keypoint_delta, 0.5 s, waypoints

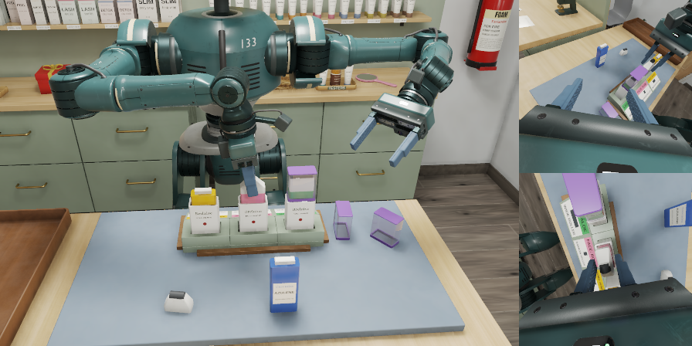R -18 474 729, 16 99 1, 6 0 -100, 34. L 222 403 736, -63 53 -57, -67 0 74, 80. Base. Camera 640, 0 52 85, 100 0 0

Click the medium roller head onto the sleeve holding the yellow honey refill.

R500489500499499510501500490 L500500500 B500500500
